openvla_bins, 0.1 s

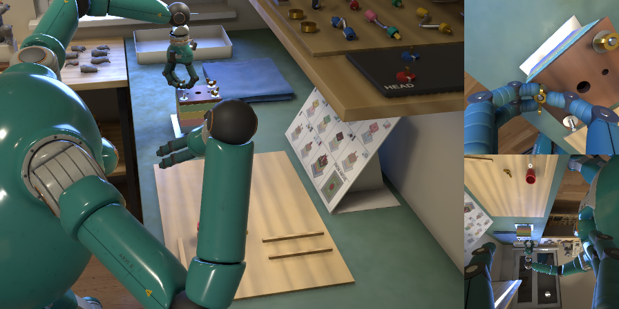R -57 -6 1062, -24 17 95, -95 18 -27, 126, tips 0 -75 146, 12 74 147, -12 74 147. L -159 -211 1797, 0 86 52, 83 29 -48, 6, tips 0 13 130, 12 -9 130, -12 -10 130. Base. Camera 877, 0 -86 -52

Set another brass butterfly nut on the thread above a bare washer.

128 128 128 128 128 128 255 128 128 128 128 128 128 128 128 128 128 128 128 128 128 128 13 128 130 129 128 126 129 128 126 129 128 128 128
